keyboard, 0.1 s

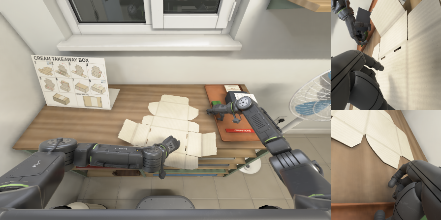R 284 624 438, -6 100 3, -83 -7 56, 27, tips 13 12 90, 13 66 92, 5 36 63, -8 34 56, -18 33 50. L 24 608 252, -11 90 42, -88 11 -46, 60, tips 13 10 103, 13 -89 104, 5 -36 62, -9 -34 55, -18 -33 50. Base. Head 0 52. Camera 1404, 0 78 62, 100 0 0

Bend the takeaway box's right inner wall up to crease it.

R> x1 L> f3 x1
